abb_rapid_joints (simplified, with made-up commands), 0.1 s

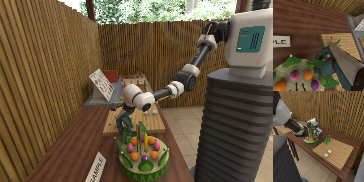R joints 38 6 53 -17 -88 82, 555 -340 70, -2 27 -96, 8 -96 -27, 26, tips 15 26 125, 24 68 125, 7 68 125, -10 41 66, -21 39 59. Torso joints 448. Base. Camera 888 131 493, -62 -71 -33, -74 67 -4
MoveAbsJ [37.8,5.7,53.1,-16.5,-87.9,82.4], v10, fine, tool0;
g_MoveTo 26.3;
Set_thumb [15.3,26.3,124.8];
Set_index [23.8,67.5,125.2];
Set_middle [6.5,67.7,125.2];
Set_ring [-10.1,40.7,66.0];
Set_little [-21.4,39.4,59.1];
Set_torso [447.5];
Set_base [0.0,0.0,0.0];

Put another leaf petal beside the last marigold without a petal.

MoveAbsJ [38.1,6.3,55.1,-16.0,-90.0,81.3], v80, fine, tool0;
g_MoveTo 26.0;
Set_thumb [15.3,25.9,124.8];
Set_index [23.7,68.2,125.3];
Set_middle [6.6,67.7,125.2];
Set_ring [-10.1,40.9,65.7];
Set_little [-21.0,39.5,59.5];
Set_base [0.0,0.1,0.0];
